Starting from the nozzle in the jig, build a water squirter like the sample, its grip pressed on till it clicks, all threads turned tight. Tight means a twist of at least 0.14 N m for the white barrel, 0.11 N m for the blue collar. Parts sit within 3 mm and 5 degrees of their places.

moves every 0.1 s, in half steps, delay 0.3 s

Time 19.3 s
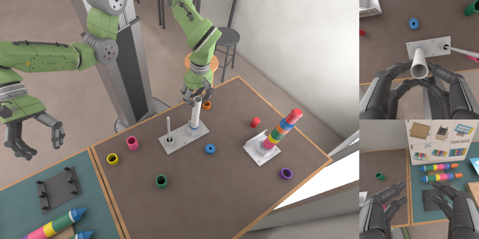C556 R407621311530574440411500455053t518465646i518535646m482535646r482465647e428607406 L516635369500600500405500470023t519520646i518480646m482495641r482506641e498575444

L514500493500614500500t500487495i500520493m500505498r500495498e507520489
L511500491500614500500i500519493m500504498r500496498
L509502489500616500500t500488496i500518494
L507502487500614500500m500503499r500497499
L503500486500614500500i500517494
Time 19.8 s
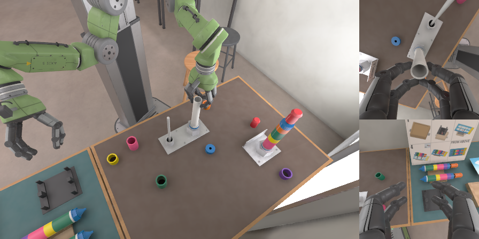C556 R407621311530574440411500455053t518465646i518535646m482535646r482465647e428607406 L521635368500600500424500565024t519520646i518480646m482494642r482506642e500579443

L499500486500616500500t499489496
L495502486500616500500m500502499r500497499
L491502489500614500500i500516495r500498499
L489500491500614500500
L487502493498616500500t500490497m500502499
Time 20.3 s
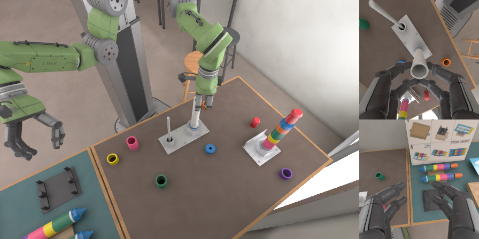C556 R407621311530574440411500455053t518465646i518535646m482535646r482465647e428608405 L522635364500600500518500598024t519520646i518480646m482494642r482507642e501582438

L484502495498614500500
L482500499500614500500
L482502501500614500500
L482502505500614500500i500515495m500501499r500499499
L483502509500614500500
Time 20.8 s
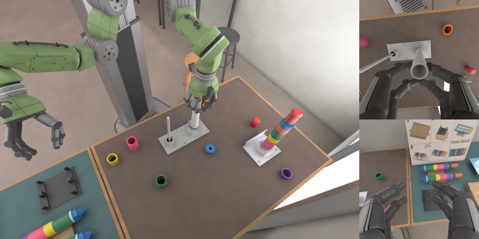C556 R407621311530574440411500455053t518465646i518535646m482535646r482465647e428608405 L519636361500600500594500533024t518520646i518480646m482494642r482507642e501584435

L485502513500614500500r500499500
L487502515500616500500i500516495r500498500
L491502517500614500500t500489496i500517494m500503499r500497499
L493502519500614502500
L495502520500614502500
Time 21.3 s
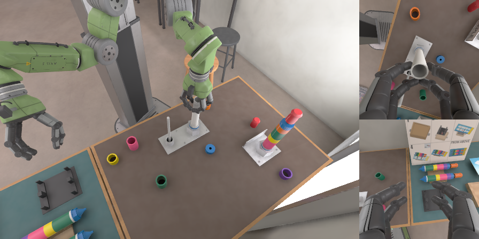C556 R407621311530574440411500455053t518465646i518535646m482535646r482465647e428608405 L515636362500600500576500435024t518520646i518480646m482493642r482507642e499588436

L500502522500616500500i500516494
L503502522500614500500m500502499r500498499
L507502520500606500500t500492497i500512496
L505500512500568502500t500497499i500504499m500501500r500499500
L502500506500526502500t500501500i500499500m500499500r500501500
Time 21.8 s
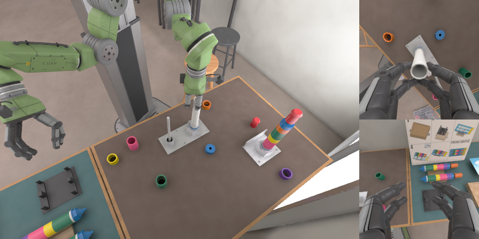C556 R407621311530574440411500455053t518465646i518535646m482535646r482465647e428608405 L514636366500600500482500402024t518520646i518480646m482493642r482507642e498593439

Lt500501500i500499500
L500500504500500500500t500502500i500498500m500498500r500502500
Lt500502500i500498500m500497500r500503500
Lt500504500i500496500m500492501r500508501
Lt500504500i500497500m500488503r500512503
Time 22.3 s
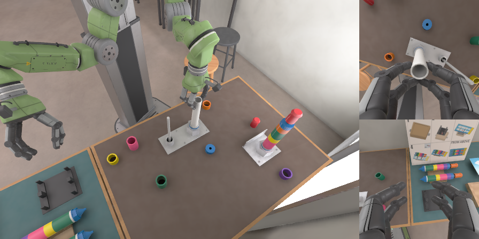C556 R407621311530574440411500455053t518465646i518535646m482535646r482465647e428608405 L515636368500600500436500423027t518522646i518478647m482492642r482508643e498596440

Lt500502500m500488503r500512503
Lt500499500m500490503r500510503
hold
Lm500496501
Lr500502500
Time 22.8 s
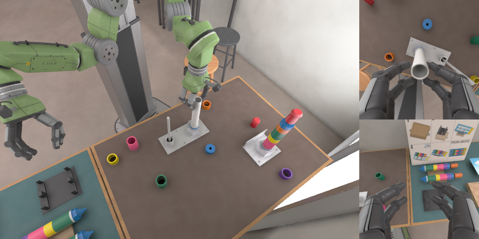C556 R407621311530574440411500455053t518465646i518535646m482535646r482465647e428608405 L515636368500600500436500423035t518526646i518475647m482482645r482518645e498596440

hold
Lr500501500
L498500502500492500500
L496500496500454500500
L493498490500412500500
L495498486500390500500
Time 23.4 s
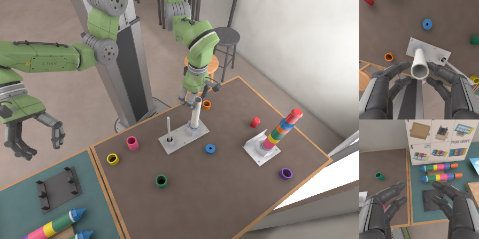C556 R407621311530574440411500455053t518465646i518535646m482535646r482465647e428608405 L515636368500600500436500423034t518525646i518475647m482475646r482525646e498596440

L497498484500386498500
L501498484500386498500
L503498486500386500500
L509498489498386500500
L511498491498386500500
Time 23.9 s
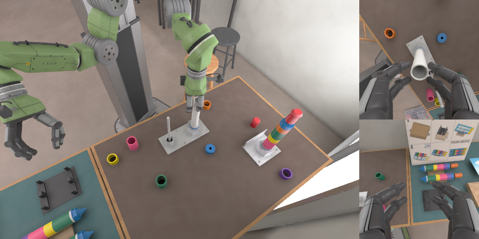C556 R407621311530574440411500455053t518465646i518535646m482535646r482465647e428608405 L514636364500600501515500401034t518525646i518475647m482475646r482525646e498592438

L514498493500386500500
L516498495500386500500e507484491
L516498499500386500500e508492493
Re500502500 L516498503500386498500e506488500
L516498505500386498500
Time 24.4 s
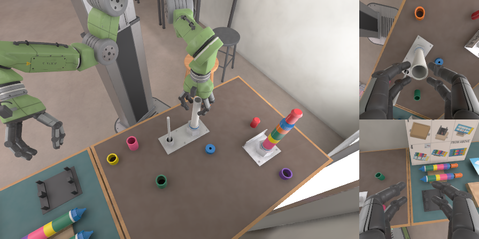C556 R407621311530574440411500455053t518465646i518535646m482535646r482465647e428608405 L516636361500600500593501464034t518525646i518475647m482475646r482525646e499586436

L515498509500386500500
L513498513500386500500
L511498517500386500500
L509498519500386500500
L505498520500386500500
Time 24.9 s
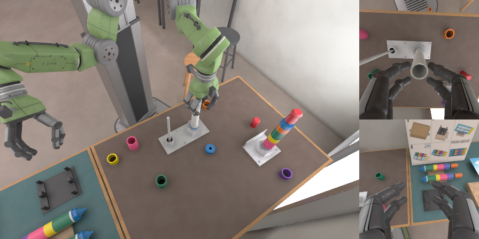C556 R407621311530574440411500455053t518465646i518535646m482535646r482465647e428608405 L521636362500600500578500562034t518525646i518475647m482475646r482525646e501582436

L501498518500388498500
L497498518500386498500e495496516
Re500502500 L493500520500386500500e495494516
Re500504500 L491498519500386500500e495488516
L489498515500386500500
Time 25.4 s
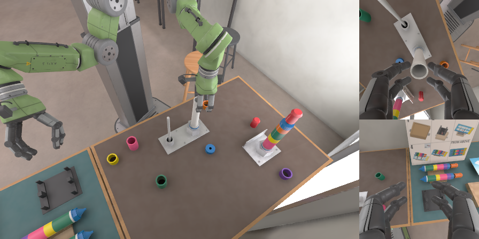C556 R407621311530574440411500455053t518465646i518535646m482535646r482465647e428608405 L522636366500600500486500599034t518525646i518475647m482475646r482525646e501578439

L485498513500386500500
L483500511500386500500
L482498507500386500500e492496507
L482498503500386500500e494500502
L484498499500394500500t500498500i500503500m500502500r500498500e494504498
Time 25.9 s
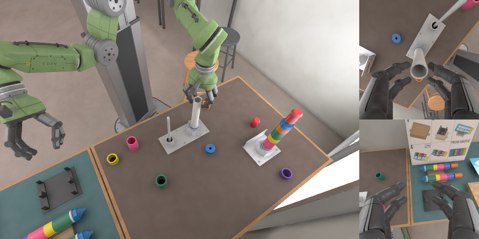C556 R407621311530574440411500455053t518465646i518535646m482535646r482465647e428608405 L520636369500600500407500537034t518525646i518475647m482475646r482525646e499575444

Re500494500 L490498499500432500500t500495500i500505500m500505500r500495500e498506496
L496500502500474500500
L500498502t500496500i500505500m500505500r500495500
Lt500498499i500504499m500503499r500497499
Lt500491497i500513495m500511496r500488496
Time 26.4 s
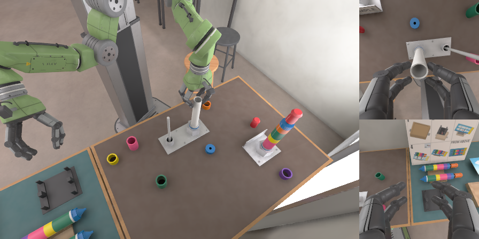C556 R407621311530574440411500455053t518465646i518535646m482535646r482465647e428608405 L516636369500600500410500457028t518522646i518477647m482478646r482522646e498575444

Lt500485494i500522491m500519492r500481492
Lt500483493i500524490m500520491r500480491
L500498504500508500500t500482493i500525490m500515494r500485494
L506498506500546500500r500491496
L512500505498588500500m500509496
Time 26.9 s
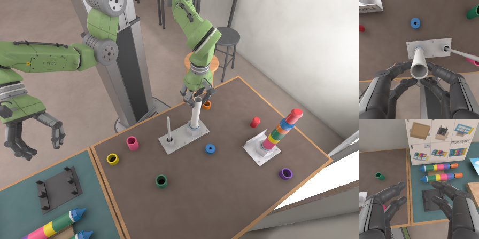C556 R407621311530574440411500455053t518465646i518535646m482535646r482465647e428608405 L516636369500600500410500457024t518520646i518480646m482493642r482507642e498575444

L516500503498608500500t500483494i500524491m500508497r500492497
L518500501500614500500t500484494i500523491m500507497r500493497
L516500497500614500500
L514502495500614500500t500486495i500521493m500505498r500495498
Re502500500 L511500491500614500500t500487495i500520493m500504498r500496498e507522485
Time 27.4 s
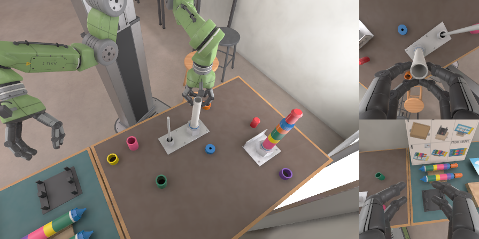C556 R407621311530574440411500455053t518465646i518535646m482535646r482465647e428608405 L519636370500600500402500519023t518519646i518480646m482494642r482506642e499577444

L509500489500614500500t500487496i500519494m500503499r500497499
L507500487498614500500t500488496i500518494
L503500486500614500500i500517494m500502499r500498499
L499502486500612500500t500489496m500501499
L495502486500612500500i500515495r500499500
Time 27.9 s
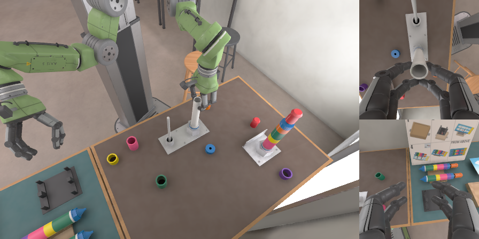C556 R407621311530574440411500455053t518465646i518535646m482535646r482465647e428608405 L522636367500600500466500594024t518520646i518480646m482494642r482506642e501582441

L491500489500614500500t500490497m500501500r500500501
L489500489500614500500r500500501
L487502491498614500500r500499499
Re500498500 L484502495498614500500i500514496m500499500r500500499e495522492
L482500499500614500500t500491497i500513496
